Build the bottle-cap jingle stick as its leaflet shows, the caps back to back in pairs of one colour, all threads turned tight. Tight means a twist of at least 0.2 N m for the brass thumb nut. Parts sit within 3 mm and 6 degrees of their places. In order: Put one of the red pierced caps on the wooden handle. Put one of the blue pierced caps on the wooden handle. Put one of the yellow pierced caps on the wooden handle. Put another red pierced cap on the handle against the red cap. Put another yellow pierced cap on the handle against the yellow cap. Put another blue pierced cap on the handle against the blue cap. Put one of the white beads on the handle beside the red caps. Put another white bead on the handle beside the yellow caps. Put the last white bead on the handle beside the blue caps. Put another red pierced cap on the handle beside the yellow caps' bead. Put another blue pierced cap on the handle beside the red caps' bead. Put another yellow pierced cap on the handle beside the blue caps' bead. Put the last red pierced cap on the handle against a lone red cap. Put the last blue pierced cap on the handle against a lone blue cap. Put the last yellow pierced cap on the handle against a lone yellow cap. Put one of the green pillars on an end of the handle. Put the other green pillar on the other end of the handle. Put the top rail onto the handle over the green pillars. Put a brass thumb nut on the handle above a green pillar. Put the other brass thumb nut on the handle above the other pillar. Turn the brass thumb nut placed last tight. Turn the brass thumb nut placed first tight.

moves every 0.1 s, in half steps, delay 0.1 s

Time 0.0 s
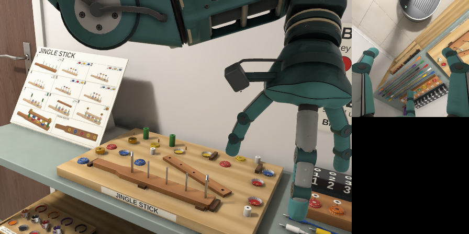C518 R538539335500600500523500597148t500416653i573542653m427542653e478494349

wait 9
R500500502
R500498512500496500500t500506500i495497500m505497500
R501496527502490500500t500512500i490494500m510494500
R502494543502484500500i490494500m510494500
R501492555502480500500t500509500i491495500m509495500
R500488571502474500500t500506500i491495500m509495500
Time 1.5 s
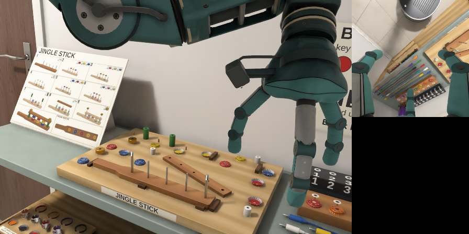C518 R539538341500600501515499599128t500427653i563536653m437536653e477495352

R497486585504470501500t500505500i491495500m509495500
R492486598504464501500t500505500i491495500m509495500
R487484604504462501500t500507500i491495500m509495500
R481484606504460501500t500508500i491495500m510495500
R477482605504460501500t500508500i490494500m510494500
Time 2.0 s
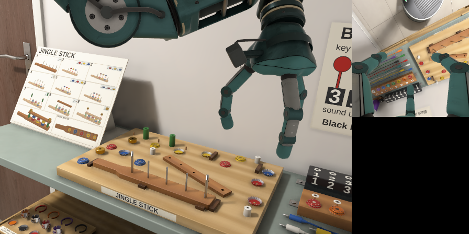C518 R537535366498600503484496599103t500437653i550529653m450529653e474495364

R471482604504460501500t500508500i490494500m510494500
R467482603504458501500t500508500i490494496m510494496
R461484600502458500500t500508500i490494491m510494491
R456482597502458500500t500508500i490494487m510494487
R450482596502458500500t500511496i490494487m510494487
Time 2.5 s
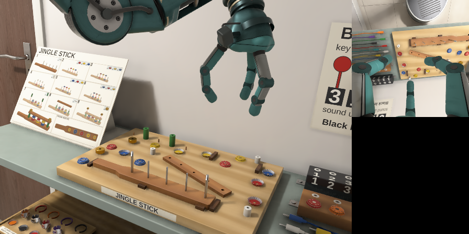C518 R528530393496600504449495586070t500449653i534520647m466520647e467496376

R447482593502458500500t500512491i497498493m503498493
R441482590502458500500t500512488i497498496m503498496
R436482587502458500500t500512487
R432482584502458500500t500509497i494497497m505497497
R428482581502458498500t500498502i499500499m501500499
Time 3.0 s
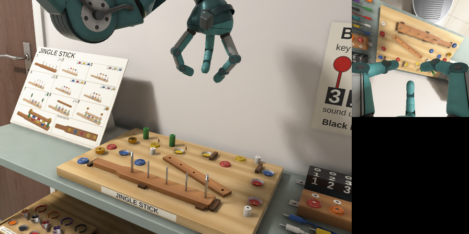C518 R513525417495600503420494560046t500467639i527516637m473516637e458497386

R423482576500458498500t500498499
R420482572500456498500t500501495
R417480567500456498500t500504497i496498498m504498498
R414482564500456498500t500508498i489494495m511494495
R410482559500456498500t500499500i500500501m500500501
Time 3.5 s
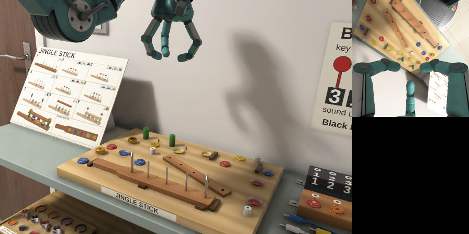C518 R492520437496600502403496524041t500469638i524514635m476514635e447498394

R407480555500456498500t500499498i504502502m496502502
R407480548500456498500t500497499
R408482543500458498500
R420486533498464498500
R434488523500470498500
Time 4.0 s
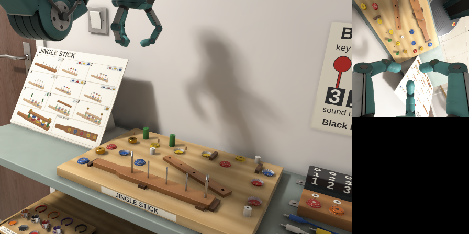C518 R468515450499600500401499484043t500469636i526515636m474515636e434498398

R452490517500476498500
R467494512500484498500
R482496507500492500500
hold
hold
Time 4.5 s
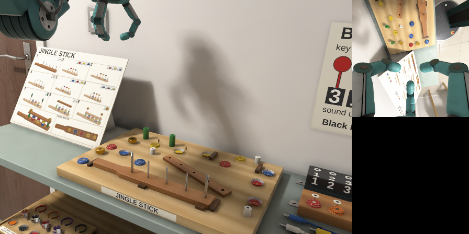C518 R458514454500600500405500469044t500469636i526515636m474515636e430499399

hold
B501500496
B504500483
B508500464
R504502501 B512499448
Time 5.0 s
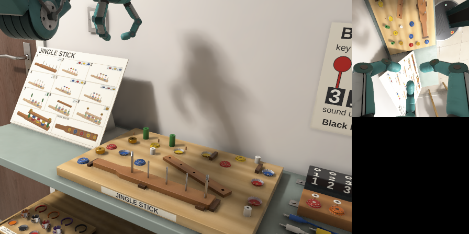C518 R462513453500600500404500472044t500469636i526515636m474515636e434499400

B514499438
R506502501 B515499436
B514499439
B512499449
B508500464
